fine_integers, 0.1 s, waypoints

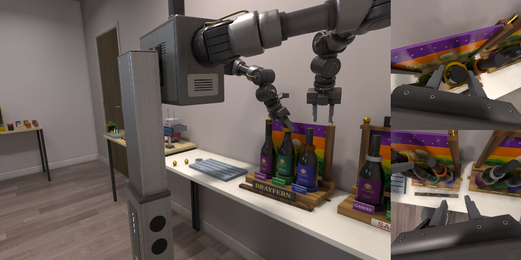R 514 -296 390, 30 17 -94, 49 -87 0, 41. L 587 -79 314, 54 -20 -82, -35 -94 0, 52. Base. Camera -370 -844 542, 49 85 -19, 86 -50 -4
51374,-29570,38953,-29139,-7614,-5119,4095,58705,-7900,31393,28539,-5208,8967,5196,0,0,0

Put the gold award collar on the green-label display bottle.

51396,-29548,38922,-29138,-7617,-5121,4095,58627,-7921,27113,28516,-5221,8979,4759,-5,0,4
